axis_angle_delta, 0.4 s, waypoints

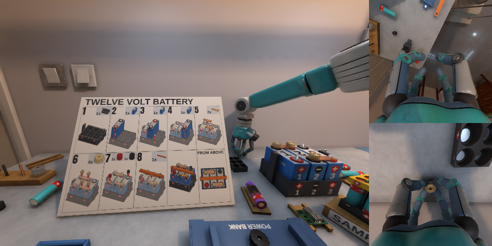R 554 -445 13, 0 0 -100, 89 46 -1, 16, tips 0 -14 122, 15 0 122, 0 15 122, -15 0 122. L 348 300 284, 0 0 -100, -62 -79 0, 31, tips 0 23 123, 23 0 123, 0 -22 123, -23 0 123. Base. Head -20 14. Camera 165 -32 281, 91 -33 -25, -34 -94 0

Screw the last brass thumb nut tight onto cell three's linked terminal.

right position: -0.1 0.0 1.1; rotation: 0.03 0.14 0.99 0.3; gripper: 0.1; thumb: 0.0 1.2 -0.7; index: -1.8 0.0 -1.1; middle: 0.0 -1.9 -1.1; ring: 1.8 0.0 -1.1
left position: 0.0 0.0 0.0; gripper: 3.2; thumb: 0.0 0.0 0.0; index: 0.0 0.0 0.0; middle: 0.0 0.0 0.0; ring: 0.1 0.0 0.0
base: 0.0 0.0 0.0
